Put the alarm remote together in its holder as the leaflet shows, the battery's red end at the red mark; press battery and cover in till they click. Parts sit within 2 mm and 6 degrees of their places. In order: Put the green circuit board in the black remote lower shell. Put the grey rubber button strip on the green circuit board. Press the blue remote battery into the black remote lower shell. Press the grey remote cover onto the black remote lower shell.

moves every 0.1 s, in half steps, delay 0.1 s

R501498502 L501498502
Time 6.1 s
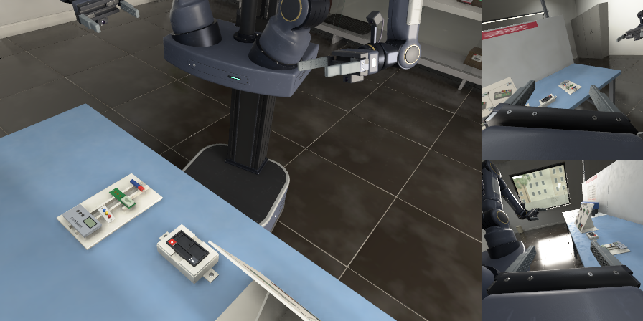C541 R426588485573507432432511428110e403512546 L545584426406507466471536589110e590507470

B505500500
R501500502 B518500500
B534500500
B546500500
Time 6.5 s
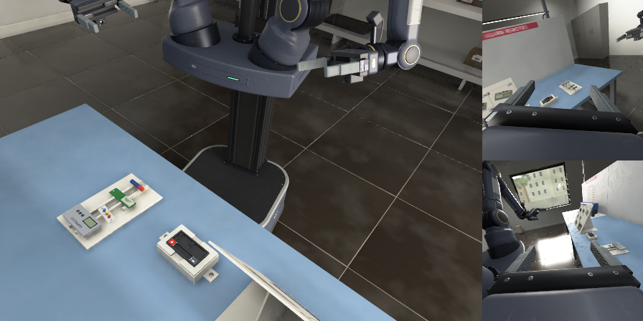C541 R424588482573507432432510428110e402512543 L544584423406507466471537588110e589507468

B549500500
B543500500
B530500500
hold
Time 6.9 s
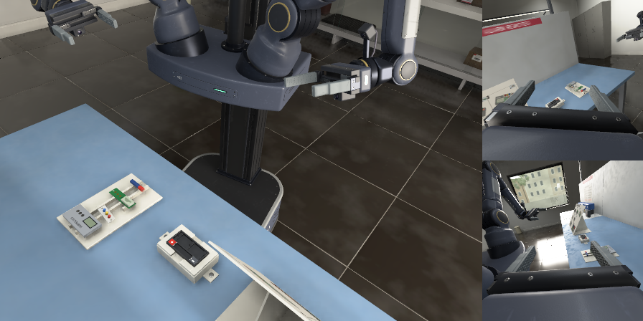C541 R415589463573507432432511428110e392512524 L534584403406507466471536589110e579506448

hold
hold
L500500500
hold
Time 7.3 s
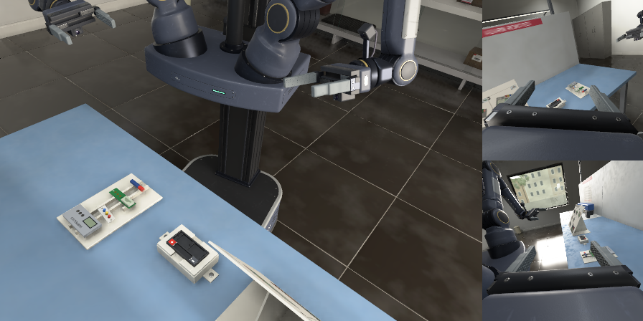C541 R415588464573507432432511428110e392511524 L535584404406507466471536588110e579506448

hold
hold
L499500503502500499460
L487508501510506494460
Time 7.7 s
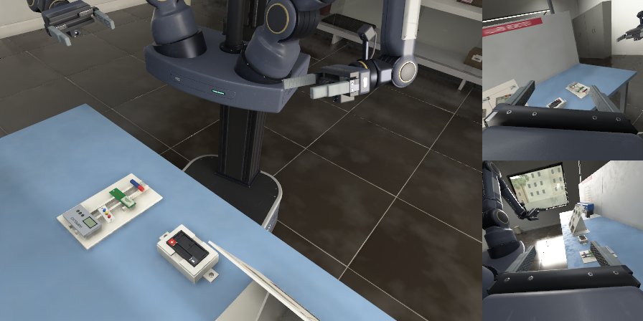C541 R415589463573507432432511428110e392512524 L534584403406507466471536589110e579507448

L472520500522512485460
L450536498537516473500
L431550499547518462460
L419558497551516454460
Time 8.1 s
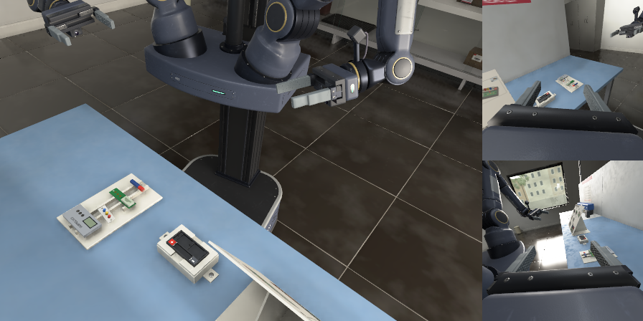C541 R415589463573507432432511428110e392512524 L527590403406525478483521596079e576505448

L419560495547510449470
L417562492542502447500
L418562489533492448500
L417560485524484452500
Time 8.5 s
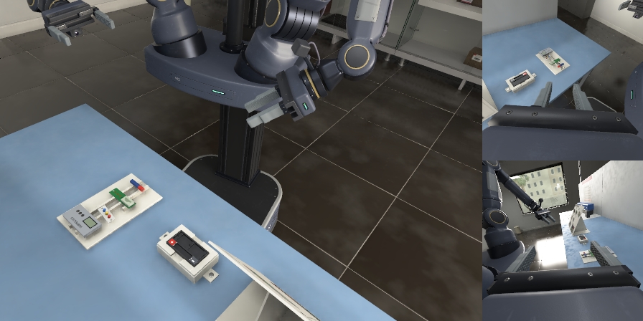C541 R415589463573507432432511428110e392512524 L509603401420560497491493599041e570503446

L414558484516476453500
L414556482507470458500
L415554482500466468500
L415554480495462476500
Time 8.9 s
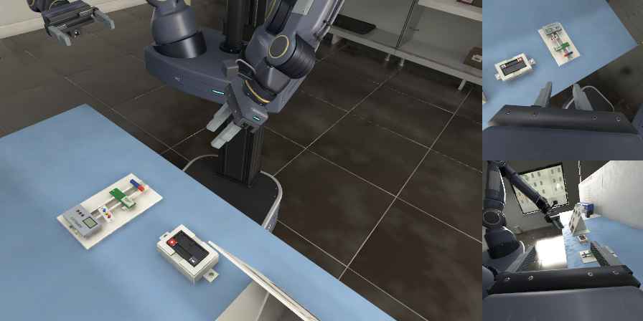C541 R415589463573507432432511428110e392512524 L489616397445583491468489594041e554504434

L414554478489460483500
L414552478484458491500
L413552476478458500500e400546449
L411550475476460509500e421570430
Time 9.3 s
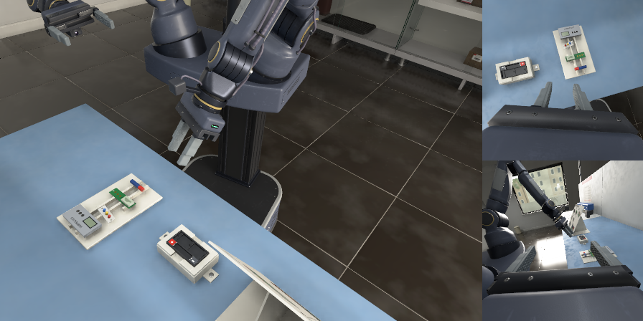C541 R415589463573507432432511428110e392512524 L472626392456585472446500584041e536507427

L411548477476464520500e436590420
L421552479477470528500e450608416
L431552484480478531500e458614424
L455546490487486522500e471594447
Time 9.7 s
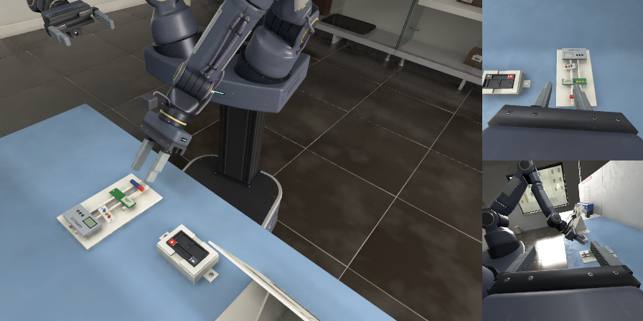C541 R415589463573507432432511428110e392512524 L454636387454572448428504569041e522524412

L476538494492492514500e482568464
L495528498
L501516497
hold
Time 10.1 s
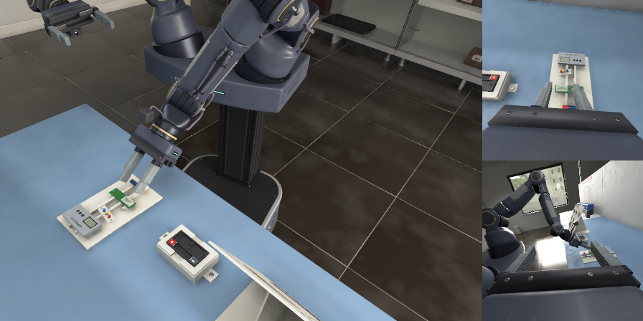C541 R415589463573507432432511428110e392512524 L449643386451565442424500565041e517539404

L504502500
hold
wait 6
L504498500
hold
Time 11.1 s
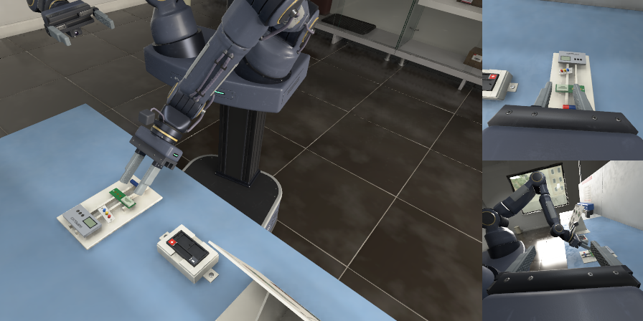C541 R415589463573507432432511428110e392512524 L449644386451565442424500565041e517539404

hold
hold
L496512495501498502500
L489524489501496502500
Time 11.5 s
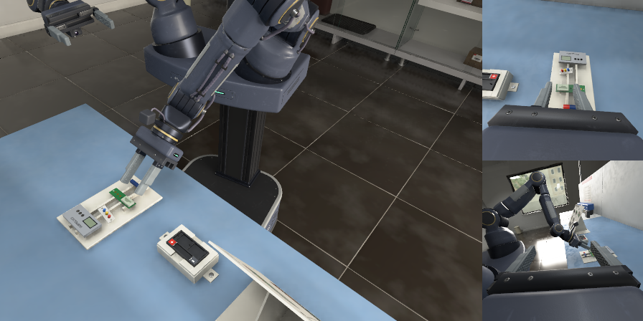C541 R415589463573507432432511428110e392512524 L449644386451565442424500565041e517539404

L489530489
L493524494
L499518496
L502512499
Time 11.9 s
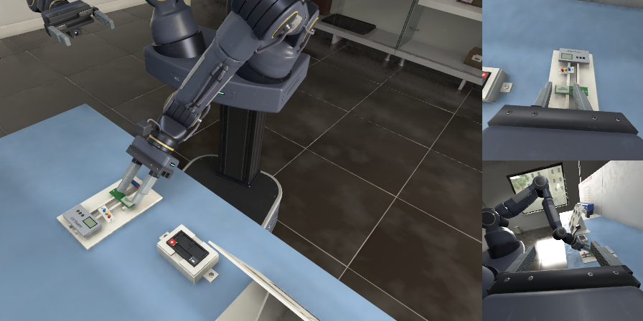C541 R415589463573507432432511428110e392512524 L447650384452565442423500564041e515545402

hold
hold
hold
L501498502500498500483
hold
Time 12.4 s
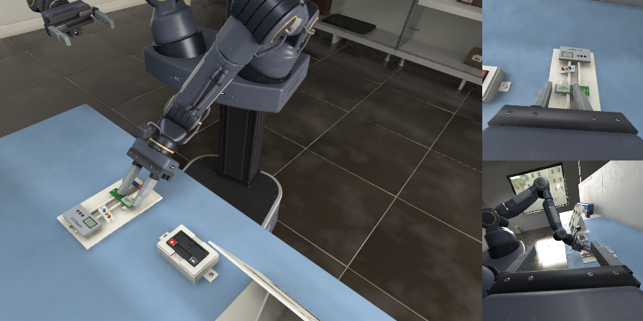C541 R415589463573507432432511428110e392512524 L447651384452565442423500564041e515547402

hold
hold
hold
hold
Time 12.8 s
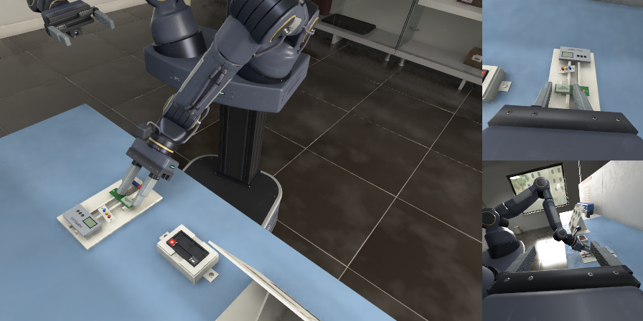C541 R415589463573507432432511428110e392512524 L447651384452565441422500563041e514546402

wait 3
L503500501500500500497
L503500501500500500497
L503500501500500500497
L503500501500500500497
L503490501500500500497
L503472501500500500497
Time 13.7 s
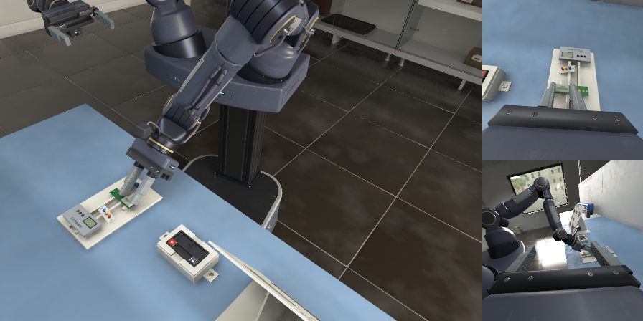C541 R415589463573507432432511428110e392512524 L447651384452566441422500563027e514546402

L510450492500502500497
L528436478500502500497
L555444459500500500497e563444512
L575468445500500500497e578464502
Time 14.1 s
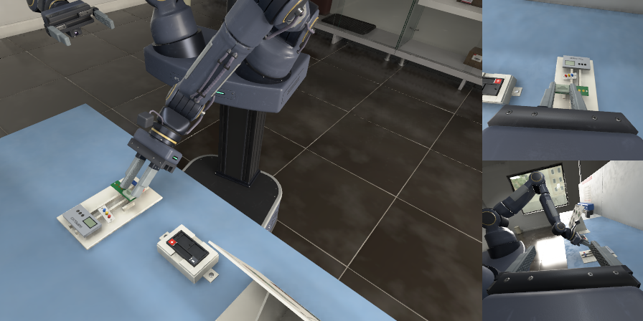C541 R415589463573507432432511428110e392512524 L451641381452565442423500564027e519538404

L588490433500502500500e588486494
L595496429e594496493
L593496431e594500498
L592494432e591504503
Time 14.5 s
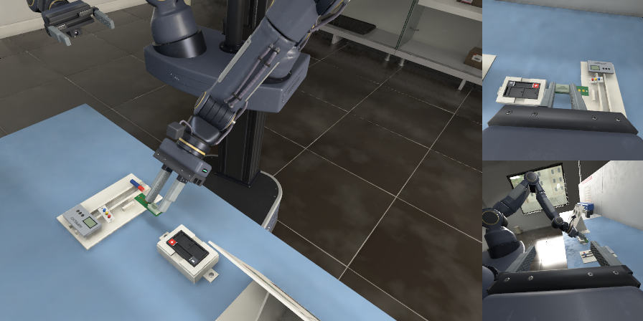C541 R415589463573507432432511428110e392512524 L468638367451566442423500564027e536533404

L588498433498502501500e588510504
L581504438
L568514450
L541522469
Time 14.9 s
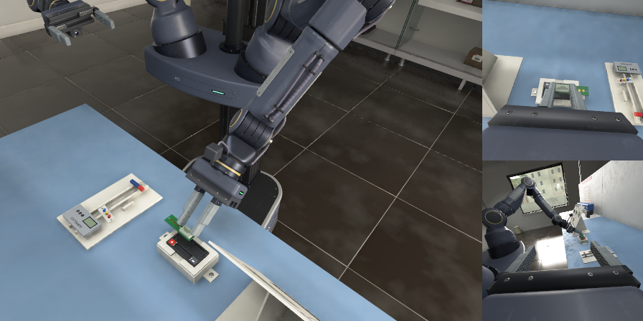C541 R415589463573507432432511428110e392512524 L486639354451565442424500565027e554535404

L520524486501500502497
L507516495
L503510501500500500497
L501502502500500500497
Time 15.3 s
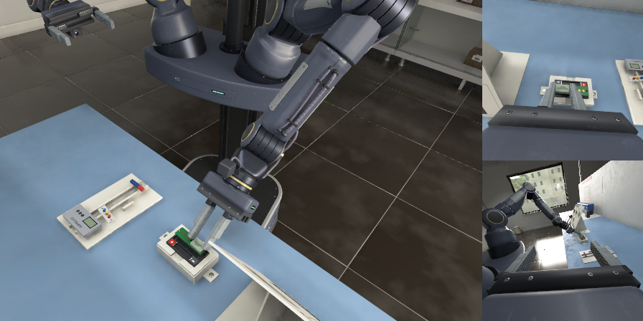C541 R415589463573507432432511428110e392512524 L490643351450565443424499565027e561541403

hold
L501498502500500500497
L501498502500500500497
L501498502500500500497
L501498502500500500497
L501500502500500500497
L501498502500500500497
L500498500500500500497
L501498502500500500497
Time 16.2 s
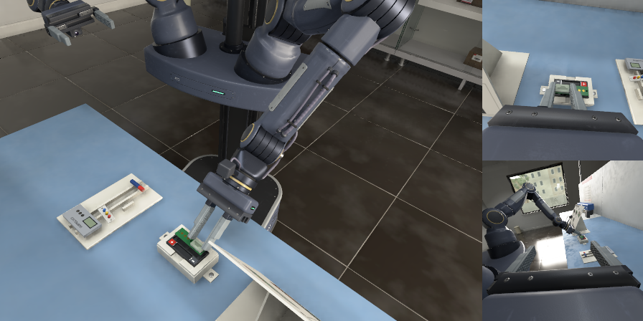C541 R415589463573507432432511428110e392512524 L490643351450565443424499565027e561541403

L501502502
L499506503498498501497
L498510501498498501497
L499510503
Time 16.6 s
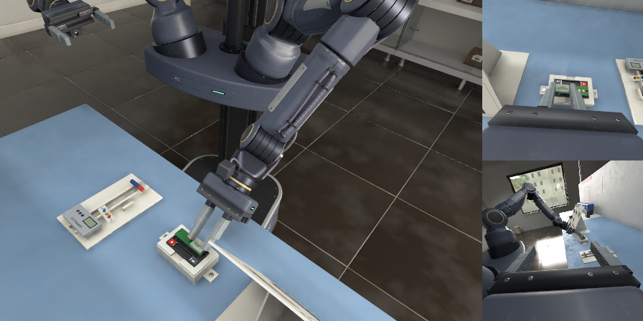C541 R415589463573507432432511428110e392512524 L490644351451565442424500565027e561542403

L501508502
L501508502
L502506499
L502506499
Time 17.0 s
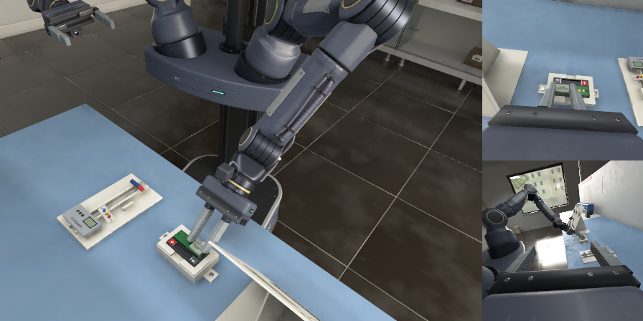C541 R415589463573507432432511428110e392512524 L489646351451565442424500565027e560544402

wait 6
L501500502500500500497
L501500502500500500497
L499500503500500500497
hold
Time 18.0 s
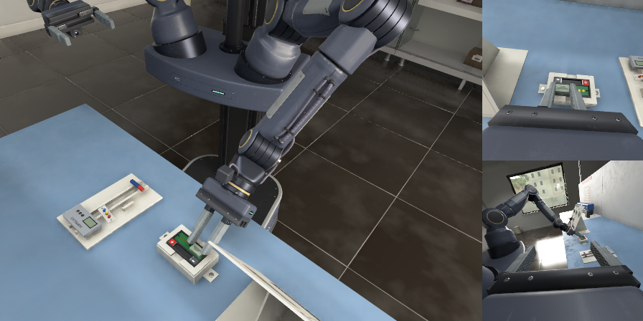C541 R415589463573507432432511428110e392512524 L489647351451565442424500564027e560545401

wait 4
L501500502500500500510
L501500502500500500506
hold
hold
hold
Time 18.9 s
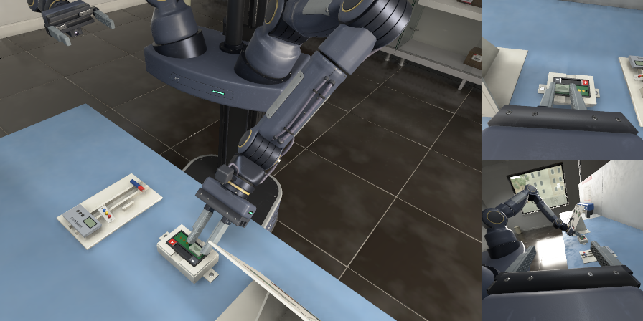C541 R415589463573507432432511428110e392512524 L489647351451565442424500565033e560545401

hold
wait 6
L501480502
L499464503503500497500
L485456510516500485500
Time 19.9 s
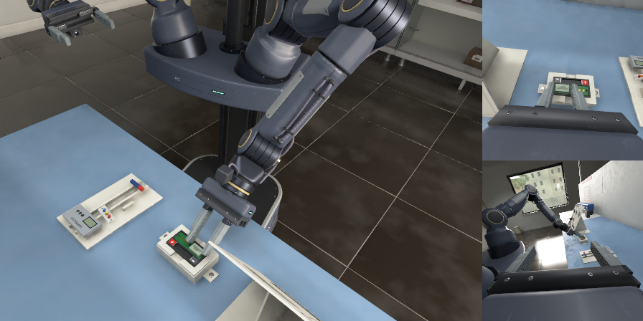C541 R415589463573507432432511428110e392512524 L489645351451565442423500564033e559541403

L469460519529500476483
L450472526533506470500
L445490530535512469500
L441500530534520467500
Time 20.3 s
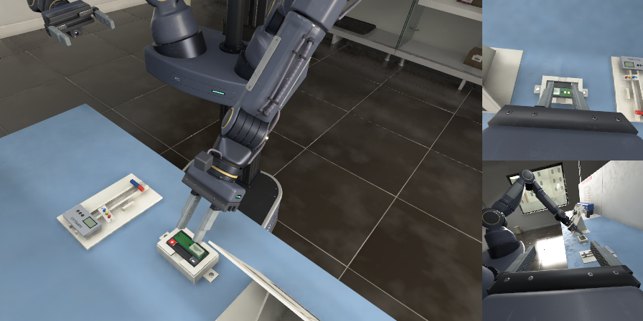C541 R415589463573507432432511428110e392512524 L484639354460580454425500566028e540526408

L431502533529534465500
L423504539526550466500
L416506539517566472500
L421506535508576482500
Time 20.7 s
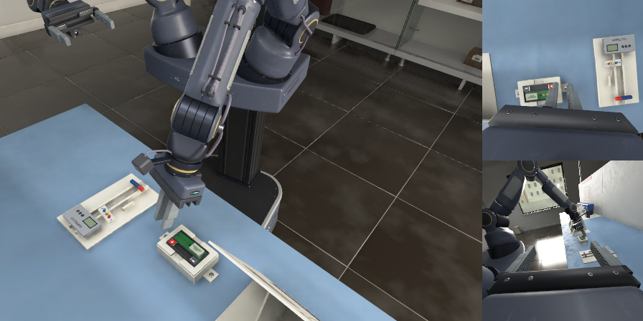C541 R415589463573507432432511428110e392512524 L467640362475596484447500585016e506526416

L425504534502584495500e491536478
L428502530501588504500e509540469
L436504527501588513500
L438506528503590518500
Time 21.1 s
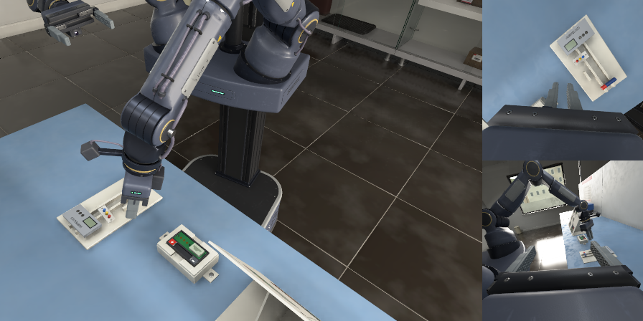C541 R415589463573507432432511428110e392512524 L453641367475597499497500600016e505532413

L449512524505582519500
L457518523509572518500
L472520517508550514500
L483520511506532510500
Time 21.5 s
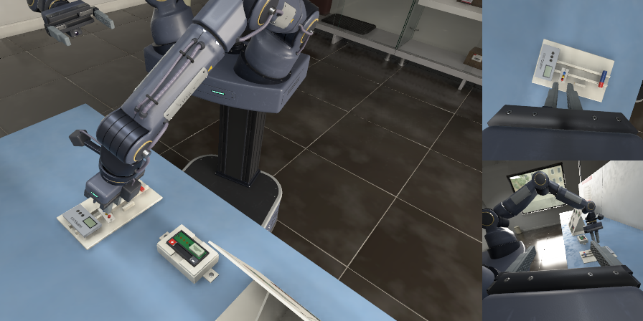C541 R415589463573507432432511428110e392512524 L441643373469593520553500585016e507544406

L493516505502516506500
L499510503
L503504501
hold
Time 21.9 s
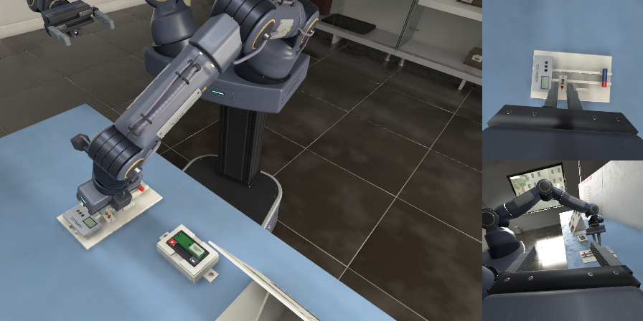C541 R415589463573507432432511428110e392512524 L439647374469591527566500575016e506551403

hold
hold
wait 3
L500508504
L496520506
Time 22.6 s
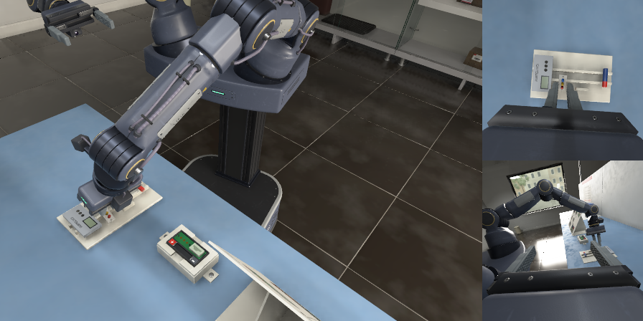C541 R415589463573507432432511428110e392512524 L439647374468591527565500576016e506551403

L495524509502502499500
L498520505
L501514502
L503510501
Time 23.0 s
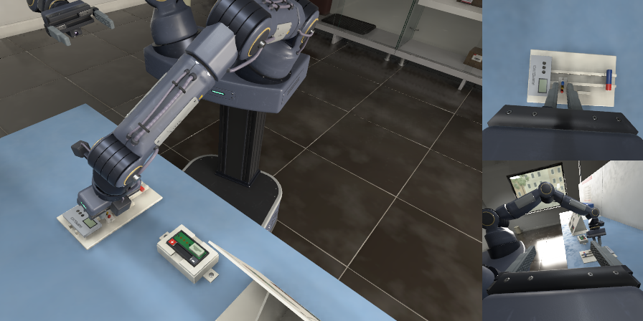C541 R415589463573507432432511428110e392512524 L438652375469591528566499575016e504555403

hold
hold
L501498502499500503490
hold
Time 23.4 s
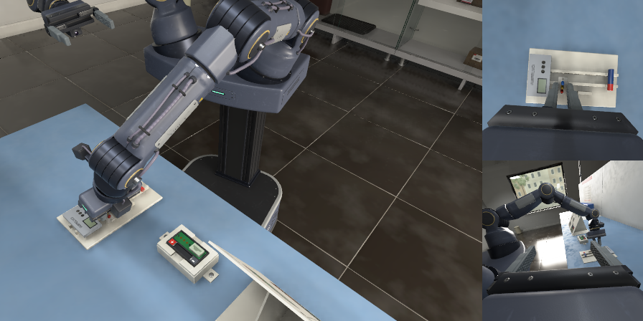C541 R415589463573507432432511428110e392512524 L438653375469591528566500575016e504556403

L502498499
hold
hold
hold
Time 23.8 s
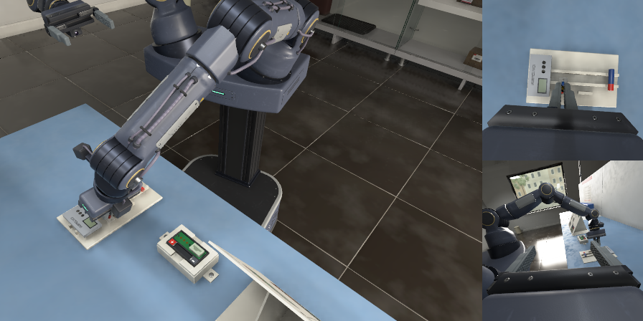C541 R415589463573507432432511428110e392512524 L438653375468591527566500575005e504556403

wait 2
L503482501
L504464500499500498500
L516444496499500496500
L532436489495500493500
L563450475489500487500
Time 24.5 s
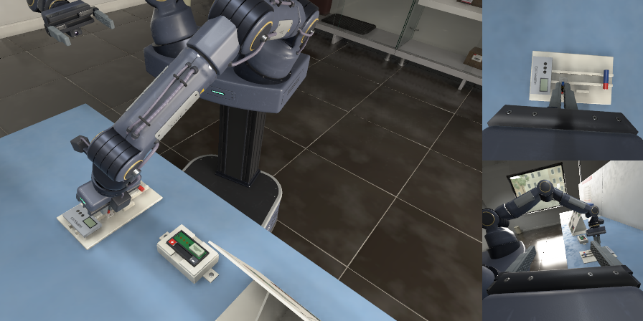C541 R415589463573507432432511428110e392512524 L438647375469591527566500575005e505551404

L588474468485500482500
L602490460481498479500
L606494458481498479500
L606498458480500478500
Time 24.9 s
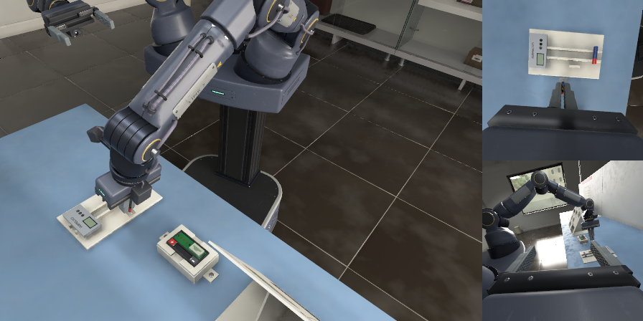C541 R415589463573507432432511428110e392512524 L454640368479596517565500576005e511540406

L604498459482500477500
L593504464484500481500e516484502
L579512471487498484500e513494499
L555522481489498489500e505504496
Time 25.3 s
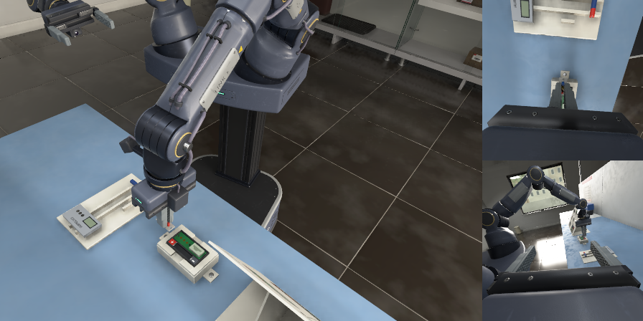C541 R415589463573507432432511428110e392512524 L475640360494600505565500576005e515534408

L529524491495500493500
L512518497
L504512499499500498500
L502504499
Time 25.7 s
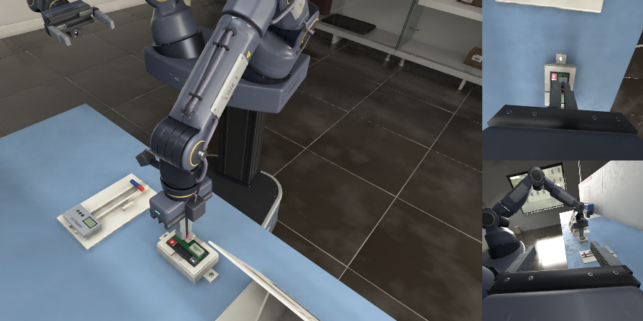C541 R415589463573507432432511428110e392512524 L482645357500600501565500576005e515535407

hold
hold
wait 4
L501502502
L499506503
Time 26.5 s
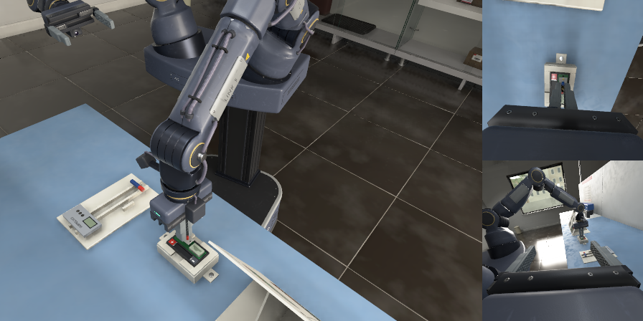C541 R415589463573507432432511428110e392512524 L482646357500600500565500576005e515536407

L501508502
L501508502
L503508501
L501506502
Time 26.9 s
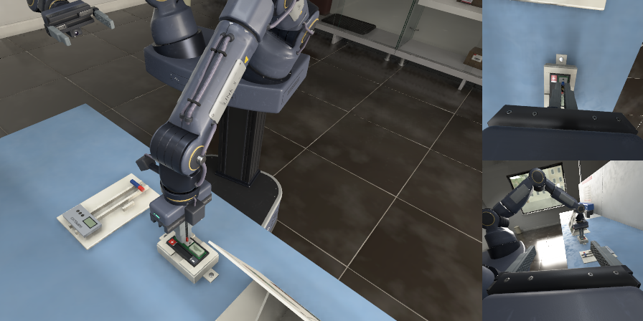C541 R415589463573507432432511428110e392512524 L482648357500600500565500576005e514537406

L503504501
L500504500
hold
L501500502
